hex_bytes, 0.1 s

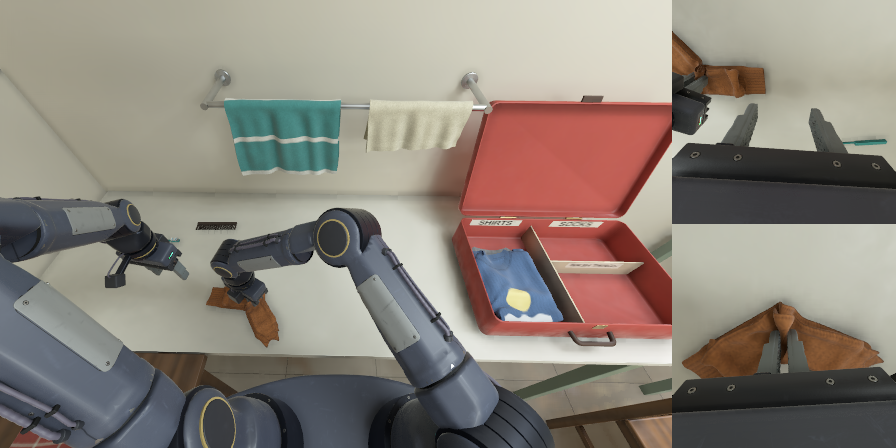R -238 760 348, 0 100 0, 87 0 -50, 8. L -412 615 356, 0 100 9, -98 -1 18, 61. Base. Head 0 50. Camera 777, 0 77 64, 100 0 0

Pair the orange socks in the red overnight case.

7F7801803800800800EFB80080080080080080072A800800800800800
